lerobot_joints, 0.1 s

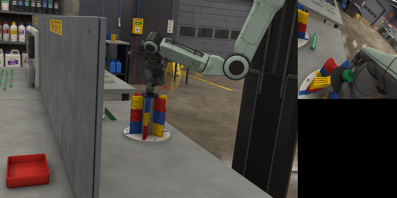R joints 65 11 97 -39 -105 80, 166 -475 214, 0 0 -100, -92 -40 0, 28, tips 22 23 128, 22 89 131, 8 52 88, -13 48 79. Torso joints 835. Base. Camera 1351 322 510, -81 -55 -23, -57 82 7
{"j1.pos": 64.9, "j2.pos": 10.9, "j3.pos": 96.7, "j4.pos": -38.6, "j5.pos": -104.9, "j6.pos": 80.0, "grip.pos": 25, "thumb_x.pos": 21.8, "thumb_y.pos": 23.3, "thumb_z.pos": 128.3, "index_x.pos": 21.8, "index_y.pos": 89.0, "index_z.pos": 130.9, "middle_x.pos": 8.3, "middle_y.pos": 52.3, "middle_z.pos": 88.4, "ring_x.pos": -13.3, "ring_y.pos": 48.4, "ring_z.pos": 78.8, "t1.pos": 834.9, "forward.pos": 0.0, "left.pos": 0.0, "turn_left.pos": 0.0}

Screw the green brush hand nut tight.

{"j1.pos": 67.0, "j2.pos": 5.2, "j3.pos": 103.9, "j4.pos": -34.4, "j5.pos": -93.5, "j6.pos": 62.4, "grip.pos": 24, "thumb_x.pos": 21.7, "thumb_y.pos": 23.4, "thumb_z.pos": 128.3, "index_x.pos": 21.6, "index_y.pos": 89.6, "index_z.pos": 130.8, "middle_x.pos": 8.3, "middle_y.pos": 52.0, "middle_z.pos": 89.4, "ring_x.pos": -13.3, "ring_y.pos": 48.6, "ring_z.pos": 79.4, "t1.pos": 834.9, "forward.pos": 0.0, "left.pos": 0.0, "turn_left.pos": 0.0}
